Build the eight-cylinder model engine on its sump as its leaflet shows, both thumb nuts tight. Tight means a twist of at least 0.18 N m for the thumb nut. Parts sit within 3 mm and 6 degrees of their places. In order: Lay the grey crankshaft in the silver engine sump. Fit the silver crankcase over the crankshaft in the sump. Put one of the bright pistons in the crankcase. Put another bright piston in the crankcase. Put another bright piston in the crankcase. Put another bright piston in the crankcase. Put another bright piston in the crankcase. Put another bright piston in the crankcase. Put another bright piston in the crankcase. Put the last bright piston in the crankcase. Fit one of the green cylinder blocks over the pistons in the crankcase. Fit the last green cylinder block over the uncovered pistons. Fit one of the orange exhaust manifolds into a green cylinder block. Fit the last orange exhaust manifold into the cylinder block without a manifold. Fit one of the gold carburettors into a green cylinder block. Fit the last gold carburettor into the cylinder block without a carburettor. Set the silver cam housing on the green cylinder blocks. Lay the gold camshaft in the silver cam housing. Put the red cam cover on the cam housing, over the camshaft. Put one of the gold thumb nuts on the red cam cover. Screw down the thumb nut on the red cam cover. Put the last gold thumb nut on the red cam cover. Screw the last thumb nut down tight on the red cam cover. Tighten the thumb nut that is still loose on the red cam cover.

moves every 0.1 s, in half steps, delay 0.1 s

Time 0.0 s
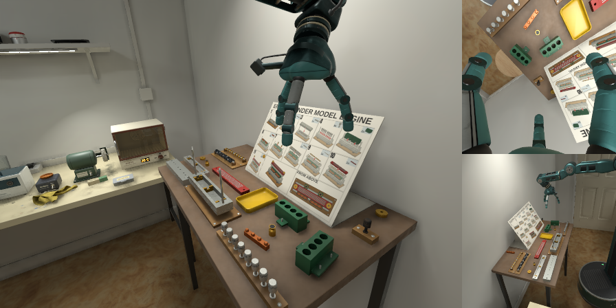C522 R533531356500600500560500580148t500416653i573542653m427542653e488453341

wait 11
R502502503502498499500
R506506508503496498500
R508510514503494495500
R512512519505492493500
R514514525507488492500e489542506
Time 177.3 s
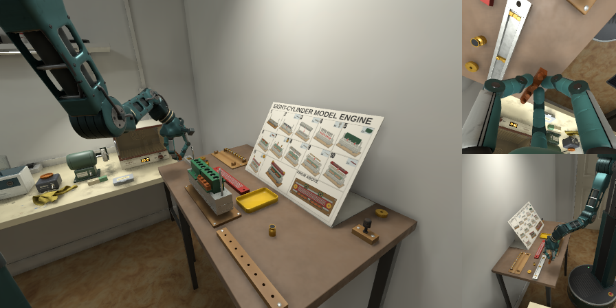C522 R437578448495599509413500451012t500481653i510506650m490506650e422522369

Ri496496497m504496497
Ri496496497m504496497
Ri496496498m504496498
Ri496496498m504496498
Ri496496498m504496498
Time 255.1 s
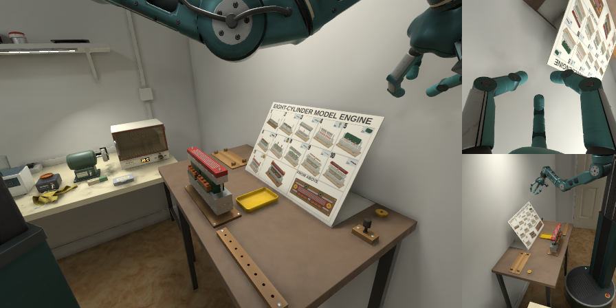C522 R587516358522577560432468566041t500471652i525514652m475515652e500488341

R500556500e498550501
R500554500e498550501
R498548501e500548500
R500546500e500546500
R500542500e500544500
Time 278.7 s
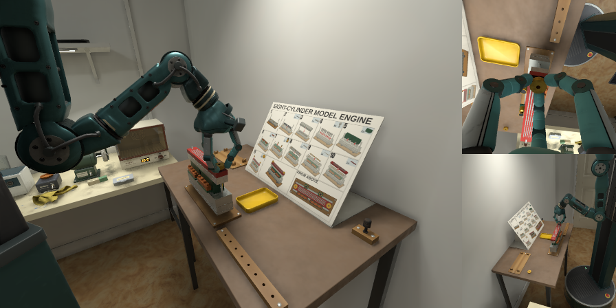C522 R486558375500600503401500484023t500480652i516509652m482510652e416528342

R498500501500534500500m510491494
R498502501500564500500i492495496m510491494
R496502502500592500500t500510496i492495496m510491495
R496502502498606501500i492495496m510491495
R498500501498602501500m510491495
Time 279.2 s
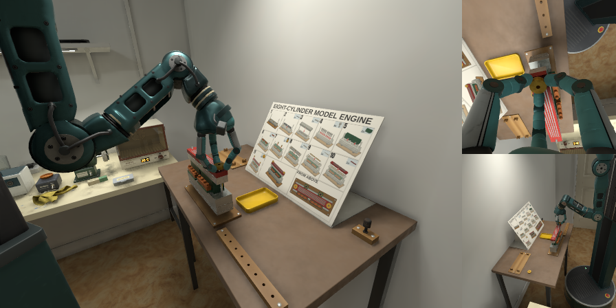C522 R486558375502600503406501535022t500480652i516509652m482510652e420528343

R498500501500568500500m510491495
Rm510491495
Rm510490494
R500500500499500503500m510490494
Ri493495497m510490494
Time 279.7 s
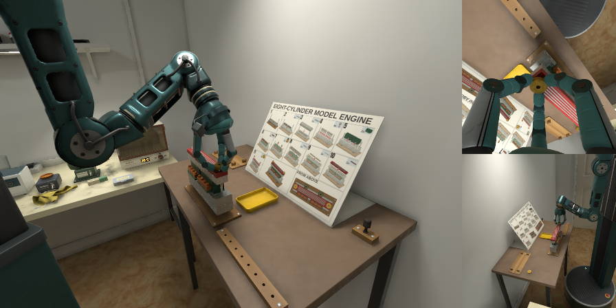C522 R486558375503600502427501568023t500480652i516509651m482510652e426528347

Ri493495497m510490494
R498502501t500507497i494496497m508493496
Rt500503499i498499499m503498499
R500502500499500503500t500499500i500500499m499500500
R501502502497498503500t500499500i501501500m499501500
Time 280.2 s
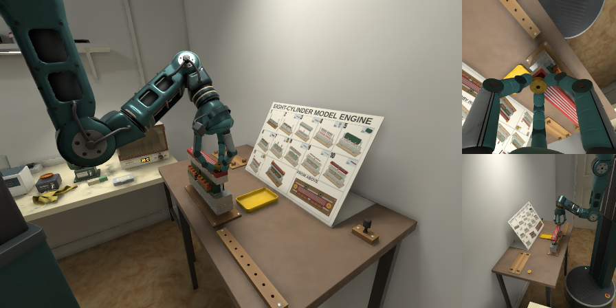C522 R486558375502600501427500568024t500479653i516509652m482511653e426528348

R501502502497494503500t500498500i502501500m499501500
R501500502498482501500t500498500i502501500m498501500
R502500499500472500500t500494500i505503501m495503500
R500498500500464500500t500491500i508505501m493504500
R500498500500462500500
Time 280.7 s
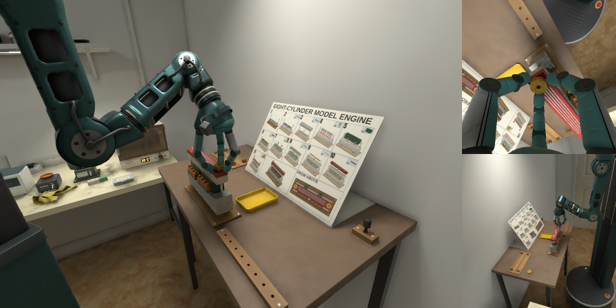C522 R486558375500600500418500557033t500474653i520512652m478513653e426528347

R500500500502474499500t500496500i505503500
Rm498501500
R500500500500498500500
Ri501501500
hold
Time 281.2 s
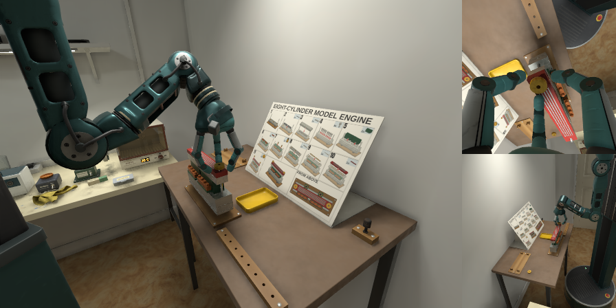C522 R486558375500600500410500544045t500468653i526515652m473516653e424528345

R498500501
R485500506
R472500512
R471500504
R478500494
R480502489t500505498
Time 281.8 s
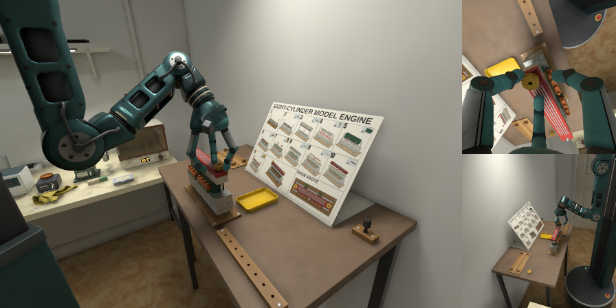C522 R482558376500600500410500544049t500464654i527516652m473516653e422528344

R478502490t500507498
R477500497t500508498
R476500504t500509498
R481500510t500509498
R485500515
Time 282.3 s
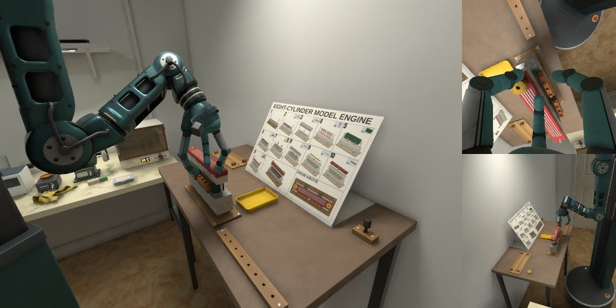C522 R477558374500600500410500544048t500465653i527516652m473516653e419528340

R490500522t500505498
R494500522
R501500523
R506500524t500498501
R511500521t500496502
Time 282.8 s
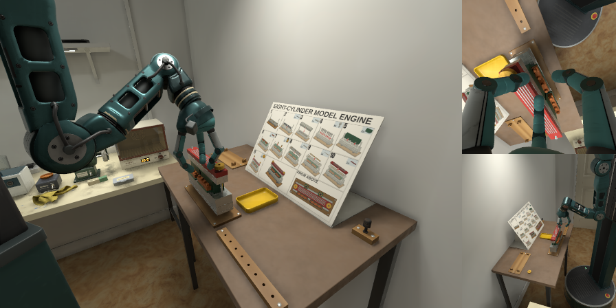C522 R475558378500600500410500544042t500475650i527516652m473516653e420528341

R514500518t500494502
R519502514t500493503
R521502508t500492503
R523502503t500491503
R523502497t500489503
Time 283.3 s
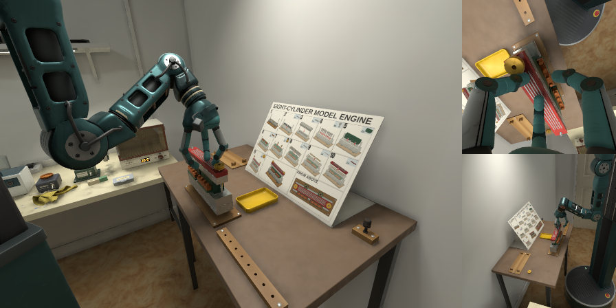C522 R478558383500600500410500544042t500475651i527516652m473516653e424528345

R521502489t500488503
R518502481t500488503
R512502477t500490502
R506500473t500494501
R499500472t500498500
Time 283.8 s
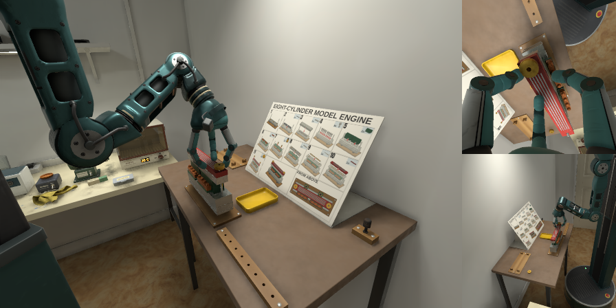C522 R482558382500600500410500543049t500463654i527516652m473516653e425528346

R494500476t500502499
R490500481t500504499
R487500486t500506499
R484500487t500507499
R481500491t500508498
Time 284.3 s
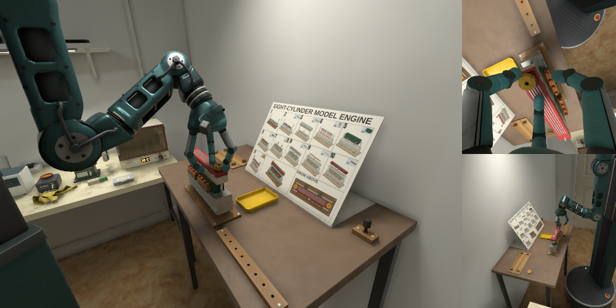C522 R481558376500600500410500544051t500461654i527516652m473516653e421528343

R479500496t500509498
R477500503t500509498
R481500510t500509498
R485500515t500508498
R490500522
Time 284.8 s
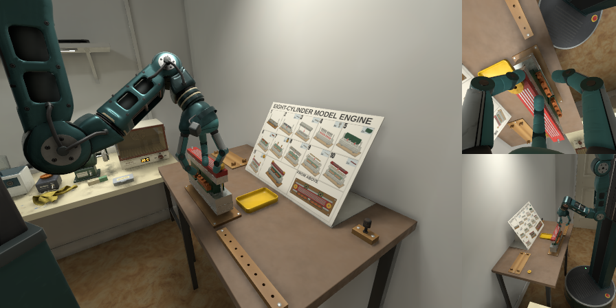C522 R476558374500600500410500544046t500469652i527516652m473516653e419528340

R495500524
R500500526t500499500
R506500524
R511500521t500497501
R515500520t500495502
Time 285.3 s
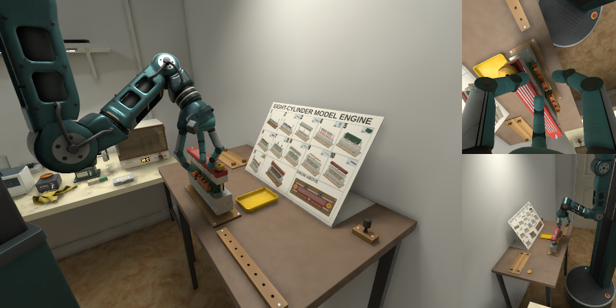C522 R475558379500600500410500544042t500474651i527516652m473516653e421528341

R520500516t500493502
R522502510t500492502
R523502503t500491503
R524502496t500490503
R523502488t500489503
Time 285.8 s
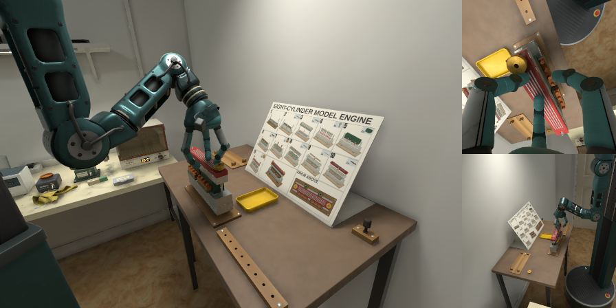C522 R478558383500600500410500544042t500474651i527516652m473516653e424528345

R519502483t500487503
R513502475t500488503
R506502473t500492502
R500500474
R495500478t500501500
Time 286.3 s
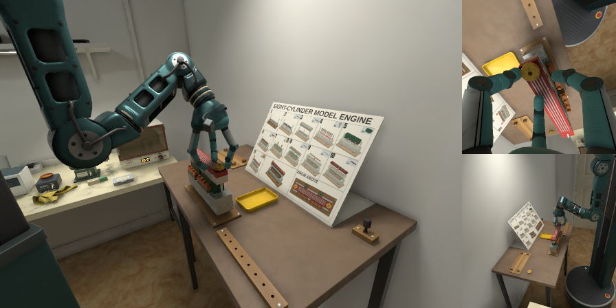C522 R483558380500600500410500543051t500461654i527516652m473516653e424528346

R490500482t500504499
R487500484t500505499
R486500487t500507499
R483500490t500508498
R479500496t500508498
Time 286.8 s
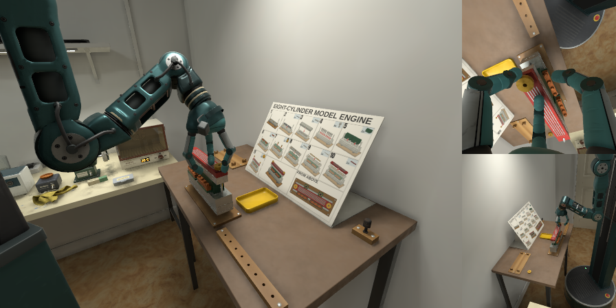C522 R480558375500600500410500544050t500462654i527516652m473516653e420528342

R477500503t500508498
R481500510t500508498
R486500517t500507498
R490500522
R494500522
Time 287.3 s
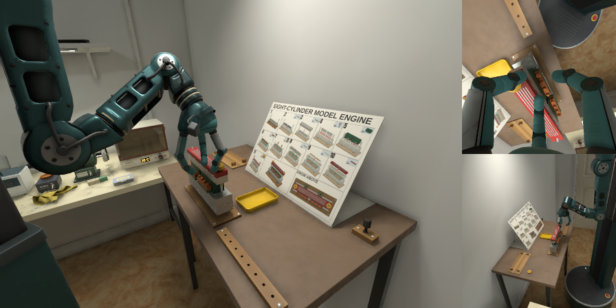C522 R476558375500600500410500544045t500470652i527516652m473516653e419528340

R500500526t500501500
R505498526
R511498526t500498501
R515500520t500496501
R519502514t500495501
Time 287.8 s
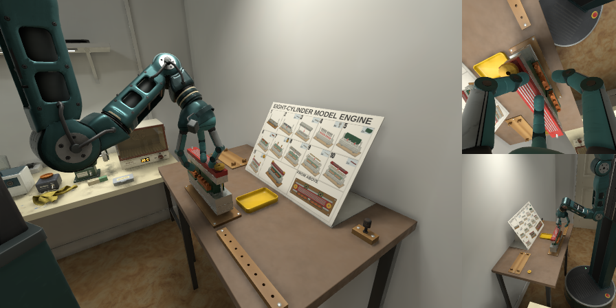C522 R475558381500600500410500544042t500474651i527516652m473516653e422528342

R521502508t500494502
R523500503t500492502
R523500497t500490503
R522500491t500489503
R519502483t500488503
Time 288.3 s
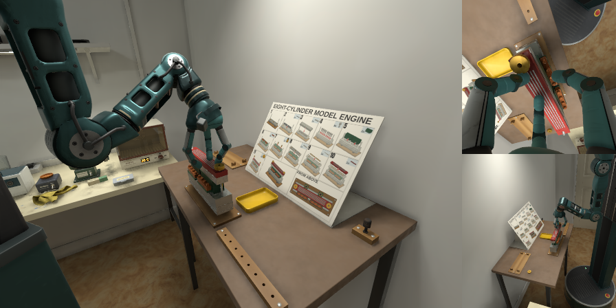C522 R479558383500600500410500543042t500475651i527516652m473516653e424528346

R513502475t500489503
R507502471t500492502
R499500472
R497500477t500501500
R509500481t500503499
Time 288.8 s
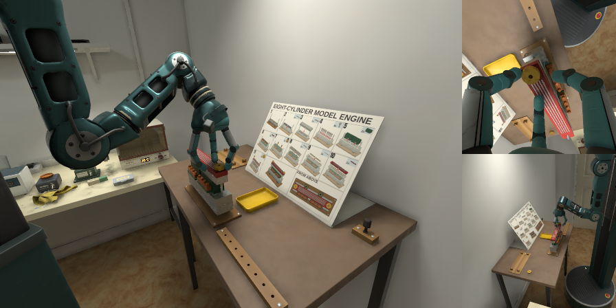C522 R483558378500600500410500544051t500461654i527516652m473516653e423528345

R525500483t500505499
R524500490t500505499
R511500495t500505499
hold
hold
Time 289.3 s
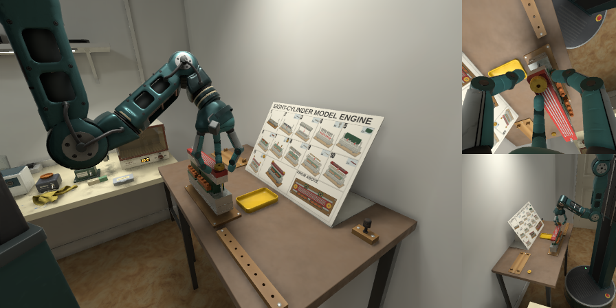C522 R486558375499600500410500544047t500467653i527516652m473516653e424528345

hold
R500500500
R493500505
R479500511
R471500508
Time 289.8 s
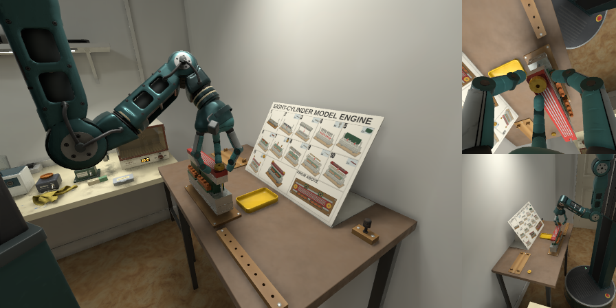C522 R485558375500600500410500544046t500468653i527516652m473516653e423528345

R475500498
R478500490
R478500490t500506498
R478502494t500507498
R478502500t500508498
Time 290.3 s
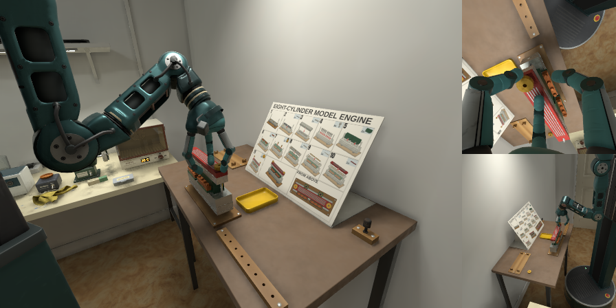C522 R480558375500600500410500544049t500464654i527516652m473516653e420528342

R479500507t500509498
R482500514t500509498
R486500519
R492500521t500503499
R498500525t500502499
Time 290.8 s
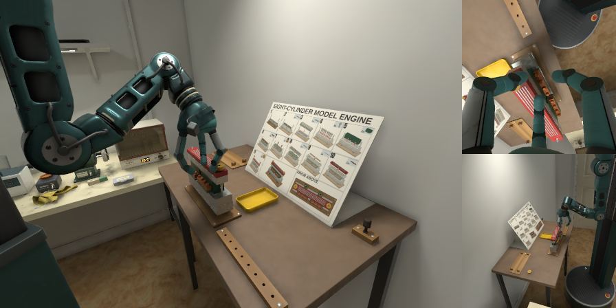C522 R475558375500600499410500544044t500471652i527516652m473516653e419528340

R503500527t500500499
R508498525t500498500
R513500521t500496501
R515500515t500495502
R520500511t500494503
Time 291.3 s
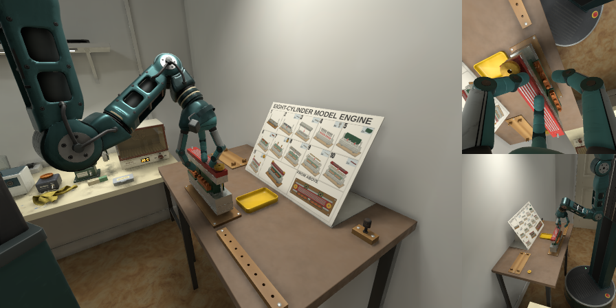C522 R476558381500600500410500544042t500474650i527516652m473516653e422528343

R522500506t500493503
R524502501t500492503
R521502493t500491503
R520502485t500490503
R515502479t500489502
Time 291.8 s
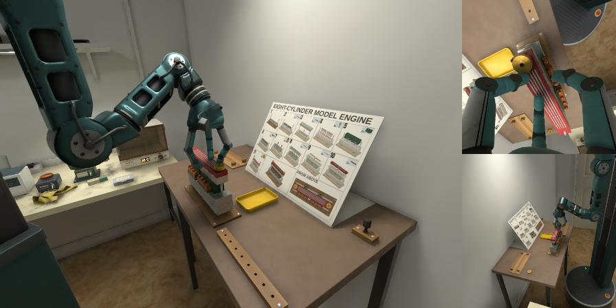C522 R480558383500600500410500543043t500474652i527516652m473516653e425528346

R509502475t500491502
R501500471t500494501
R497500473
R492500477t500502499
R488500481t500504499
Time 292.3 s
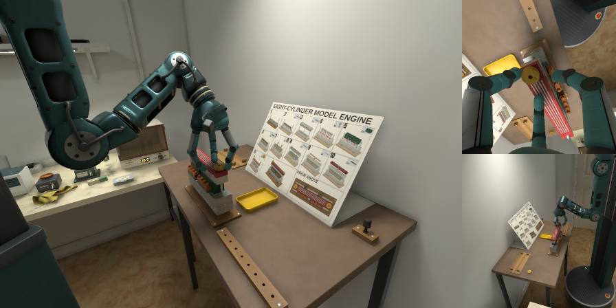C522 R483558378500600500410500544051t500461654i527516652m473516653e423528345

R485500485t500505499
R482500488t500507498
R480500493t500508498
R478500500t500508498
R479500507t500508498
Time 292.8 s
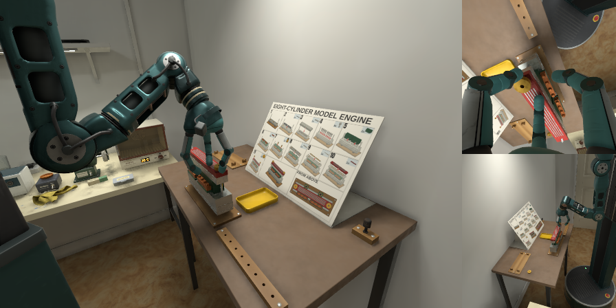C522 R479558374500600500410500544049t500464653i527516652m473516653e419528341

R482500514t500508498
R488500518
R492500523
R498500525t500501500
R504500524t500499501
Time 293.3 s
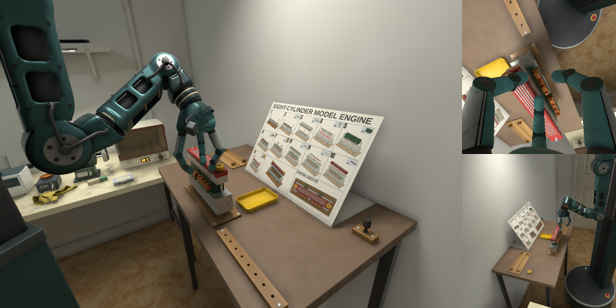C522 R475558376500600499410500544044t500472651i527516652m473516653e419528340

R509500522t500497501
R513500521t500496502
R516500517t500494502
R520500511t500493502
R522502506t500492502
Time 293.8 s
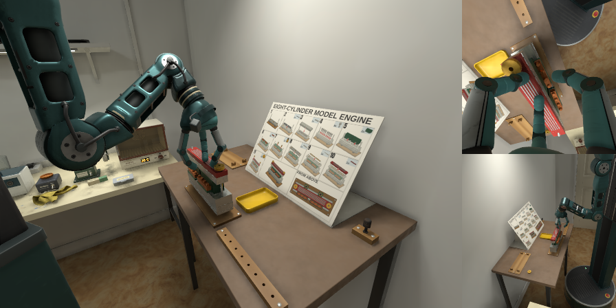C522 R476558382500600500410500544043t500474651i527516652m473516653e423528344

R524502501t500491502
R523502492t500490502
R520500485t500489503
R515500479t500489503
R511500474t500491502
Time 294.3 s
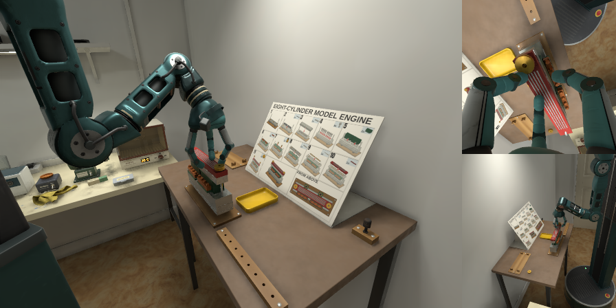C522 R481558383500600500410500543045t500470652i527516652m473516653e425528346

R503502471
R497502473t500499500
R503500477t500503499
R520500481t500504499
R525500487t500505499
